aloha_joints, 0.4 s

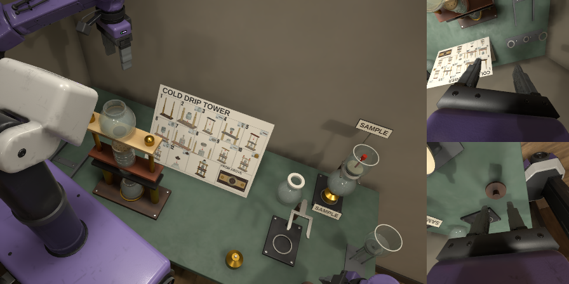R joints 94 87 63 86 -38 -83 -77, 423 -483 786, 0 42 -91, -100 1 0, 40. L joints 139 58 67 92 -11 -139 76, 471 329 1145, -1 0 -100, 18 98 0, 70. Torso joints 697. Base. Camera 12 -266 1729, 54 29 -79, 59 -80 11
[2.422, 1.015, 1.168, 1.611, -0.189, -2.430, 1.333, 0.74, 1.641, 1.511, 1.106, 1.498, -0.656, -1.452, -1.337, 0.42, 0.697, 0.000, 0.000, 0.000]

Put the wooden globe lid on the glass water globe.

[2.423, 1.017, 1.167, 1.613, -0.189, -2.431, 1.333, 0.74, 1.564, 1.436, 1.045, 1.447, -0.638, -1.297, -1.463, 0.42, 0.697, 0.000, 0.000, 0.000]
